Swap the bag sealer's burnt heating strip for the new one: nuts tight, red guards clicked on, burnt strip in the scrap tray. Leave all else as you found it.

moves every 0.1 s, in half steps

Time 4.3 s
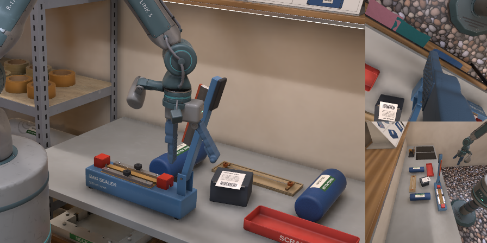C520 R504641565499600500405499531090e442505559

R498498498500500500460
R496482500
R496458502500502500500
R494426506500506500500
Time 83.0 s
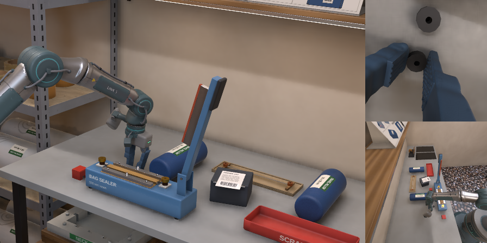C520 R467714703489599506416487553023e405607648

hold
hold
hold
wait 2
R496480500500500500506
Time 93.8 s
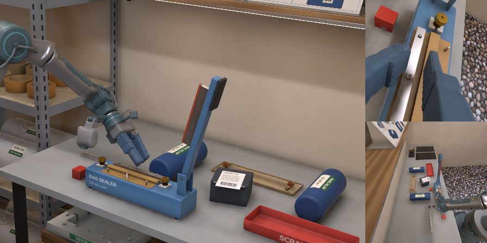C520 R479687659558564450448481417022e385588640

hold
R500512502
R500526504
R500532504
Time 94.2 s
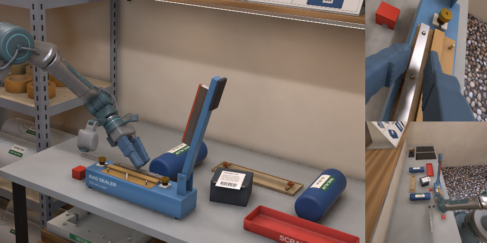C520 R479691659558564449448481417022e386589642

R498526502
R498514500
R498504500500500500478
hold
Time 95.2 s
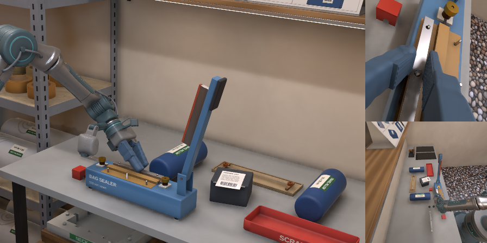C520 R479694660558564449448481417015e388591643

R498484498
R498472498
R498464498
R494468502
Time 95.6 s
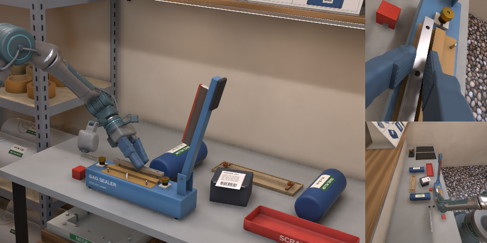C520 R479690660558564449448481417015e386590642

R479472519
R459480539
R438488558
R425496571500502500500
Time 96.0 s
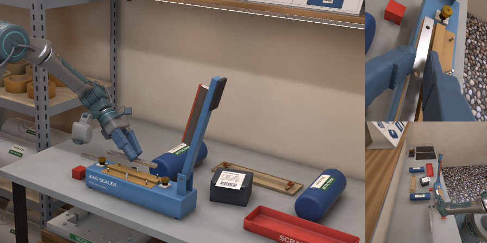C520 R472686667558564449448481417015e382588644

R418502578
R418506580
R418512580
R418520580498500502500
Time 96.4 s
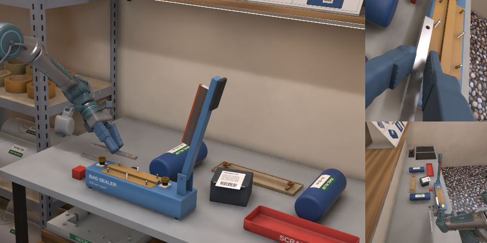C520 R455687683558564449448481417015e375590652

R420534576
R425548573
R436564559
R451574545
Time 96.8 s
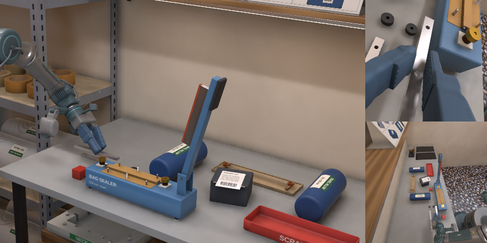C520 R439697698558563448447479417015e371597664

R472570526
R485558513
R494540502
R498524500
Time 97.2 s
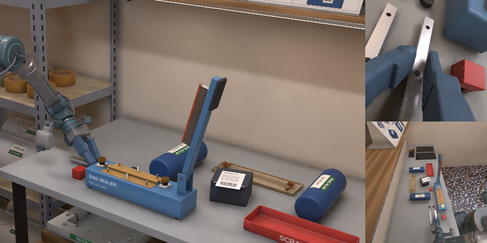C520 R435710702558563448447479417015e371604672

hold
R500500498
hold
R498498498500502500500
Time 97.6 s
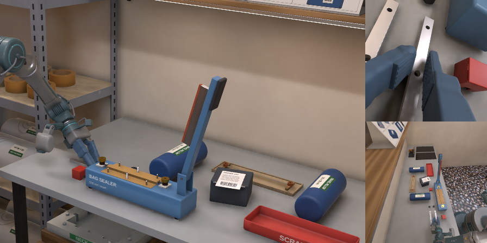C520 R435711702557563448448480417015e372605672

hold
hold
R500496498500500500510
R500496498500500500503
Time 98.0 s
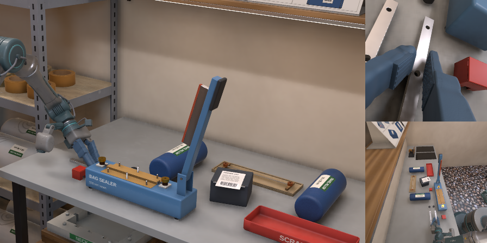C520 R435711702557563447447479418015e372605672

hold
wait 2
R498498500
hold
hold
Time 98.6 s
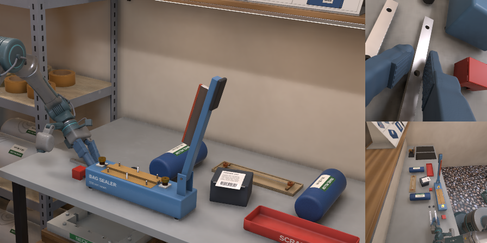C520 R435711702557563447447479418018e372605672

hold
R498484496500500500503
R498468494500500500508
R501448492
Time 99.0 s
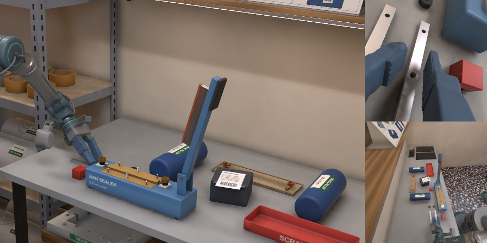C520 R435707702557563447447479418026e371603671

R505436488
R518422471
R532416452502498498500
R545424433
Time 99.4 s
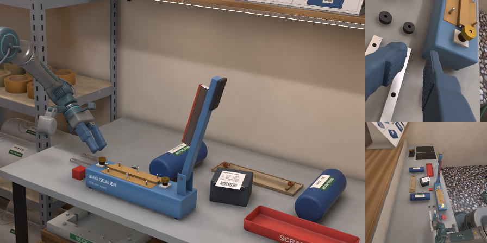C520 R440692695558564449448480417026e370594661

R552440420
R561460412
R563470408
R563480404
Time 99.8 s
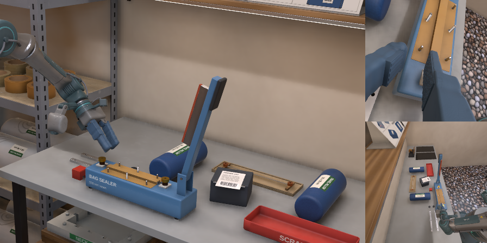C520 R453684677557564449448480417026e373587648

R563488404
R559496412500500498500
R552504424
R536512444
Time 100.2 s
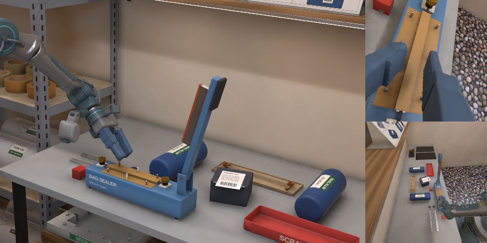C520 R466684659558564449448481417026e376584639

R523518466
R507512486
R500504496
hold
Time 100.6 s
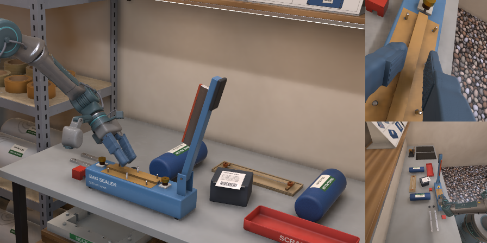C520 R468687657558564449448481417026e379584638

hold
R498512500
R500526500
R500532502
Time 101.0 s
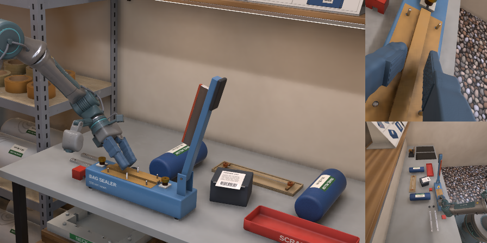C520 R468690657558564449448481417026e380585639

R500526502
R498514502
R500504502502500500474
hold
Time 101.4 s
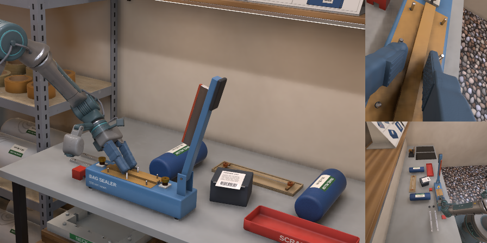C520 R468693657558564449447481417025e382587641

hold
hold
hold
hold
hold
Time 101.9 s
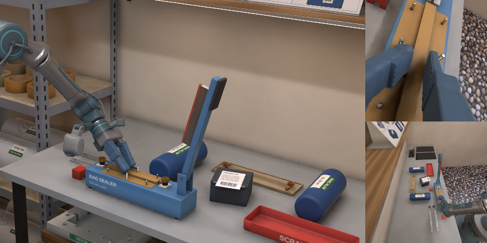C520 R468693658557564449447481417018e382587641

hold
R498486498
R498472498
R498462498
R496462502
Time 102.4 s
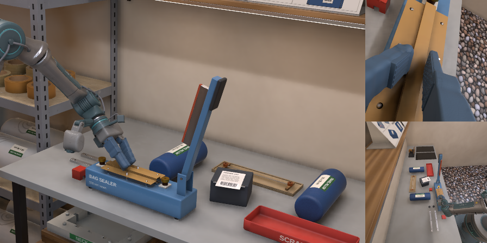C520 R468689657557564449447481417018e380585639

R493452516
R485442535
R475450568
R467468600
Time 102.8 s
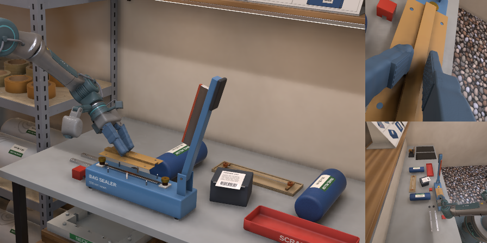C520 R466679665558564450448481417018e376584639

R467486618
R473494624
R485498625
R499498626500500500500
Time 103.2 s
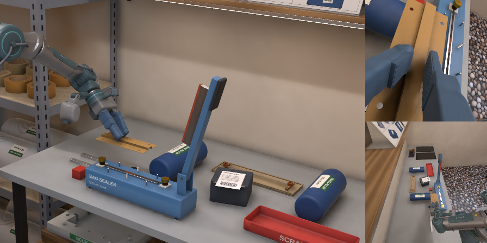C520 R460678691557564449447481417018e377592654

R513504623
R524514618
R527546602500500498500
R524580582
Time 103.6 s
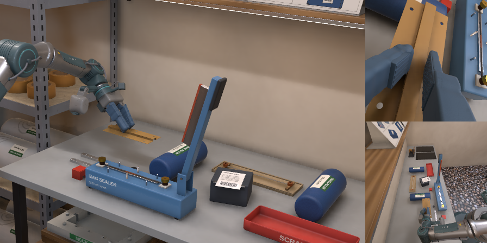C520 R464682716556564448447480418018e382610671

R516604551
R508610529
R503594510
R502572504
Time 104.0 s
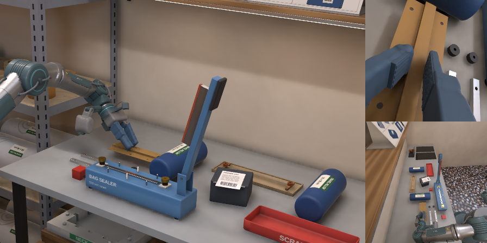C520 R466704724557563447446480418018e386626681

R500544500
R498526498
R498510498
hold
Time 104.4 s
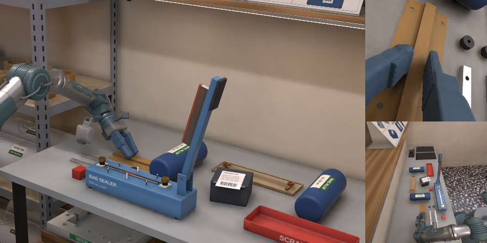C520 R466711724557564448447480418018e387629682

hold
hold
R498498498500500500510
R498498498500500500503
hold
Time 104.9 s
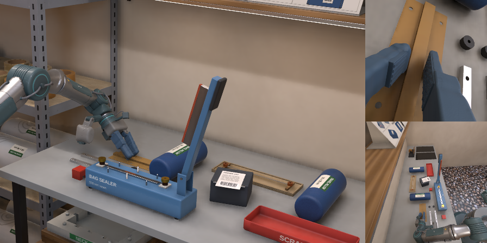C520 R466711724557563448447481418026e387629682

hold
hold
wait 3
R498484498500500500503
R496466494502502498517
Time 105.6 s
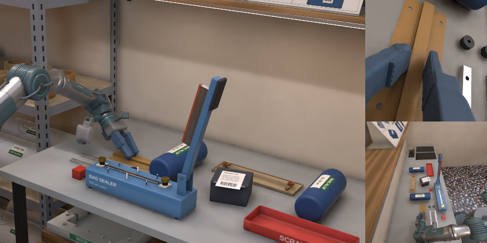C520 R466710724557564448447480418021e387629682

R499446490516514495500
R503434480535530490500
R513426459549546486500
R523424433559556482500
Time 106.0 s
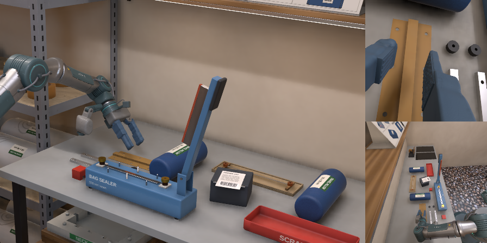C520 R468698720552571452431501428038e388618675

R532434414561564482500
R537446402561570486500
R540464397559572490500
R540470393555574492500
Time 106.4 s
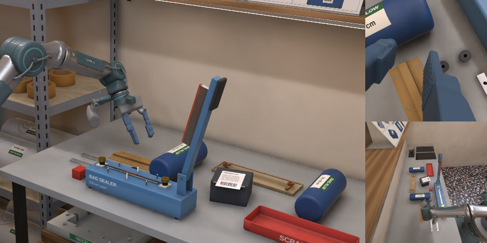C520 R476687701539585464408532478038e391601656

R540478391551578494500
R540484391548580497500
R540488391544582501500
R540490391540582503500
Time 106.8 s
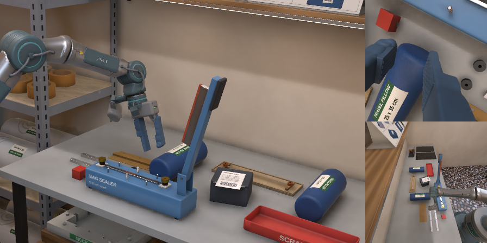C520 R485684678523595478415531544038e396594639

R540494391536584507500
R540496391533584508500
R538500396529580510500
R533506408523572512500
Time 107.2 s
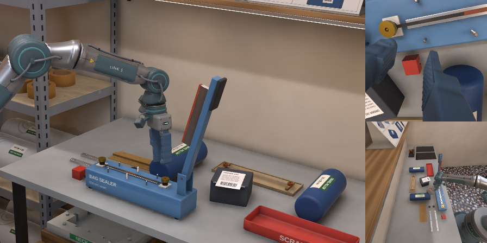C520 R494684656507599493457509590038e404595626

R523514431515556511500
R513516457509538509500
R505510480504520504500
hold
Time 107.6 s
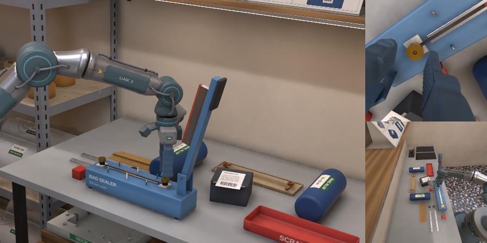C520 R498687646499600500486499599038e410598620

hold
hold
hold
R496514498
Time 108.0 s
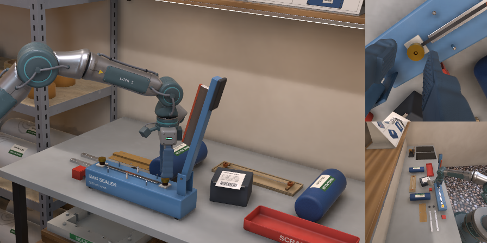C520 R498687646499600500487500599038e410598620

R498530498500508500495
R504530498500548500500
R510516497500594500500
R511508493500616500500
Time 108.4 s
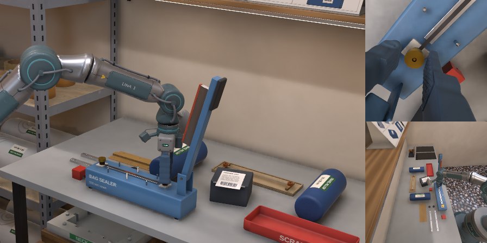C520 R499693645499600500521500598033e412600621

R511504491500618498500
R507502488500608498500
R501500488500592498467
R499498490500556500500
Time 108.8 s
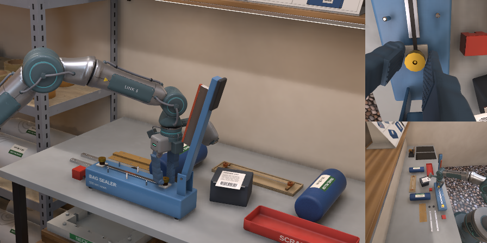C520 R501694643499600500584501555023e413601620

R500496498
R500496500498502500500
hold
hold
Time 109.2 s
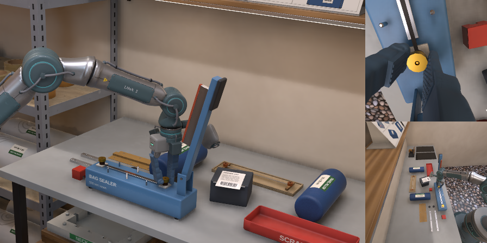C520 R501694643499600500589501547022e413601620

R496496504500456500500
R493496508500412500500
R489496507500392500500
R489496507502394500500
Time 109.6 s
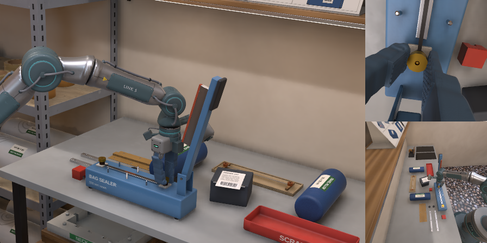C520 R500694644499600499556501583022e413601620

R488496505502394500500
R486496503502394500500
R486496499502394500500
R486496497500394502500
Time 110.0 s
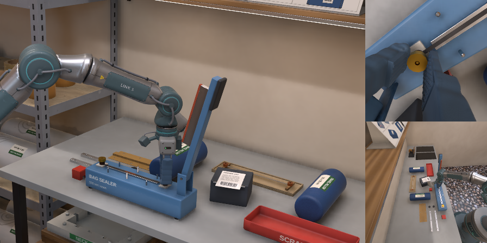C520 R498694644500600500481500598022e411599620

R486496495500394502500
R486496493500394502500
R489496491500394502500
R491496489500394502500
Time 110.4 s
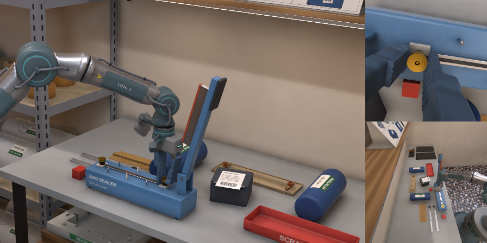C520 R496694643500600501417500556022e409597619

R493496487500394502500
R495496488500394502500
R497496488498394500500
R499496488498402500500
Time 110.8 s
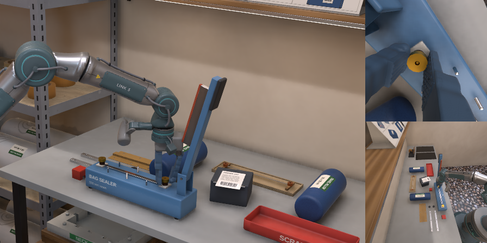C520 R495694641499600501402499482022e409597618

R499496492498438500500
R498496494498476500500
hold
hold
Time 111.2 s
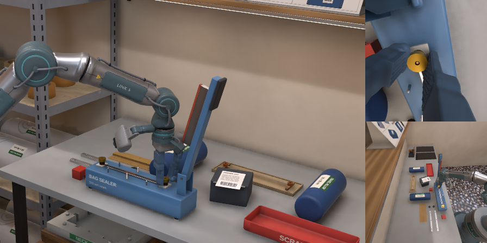C520 R496694641499600501411499455022e409597618

R496496498500502500510
hold
hold
R498496498
R498498500500508500500
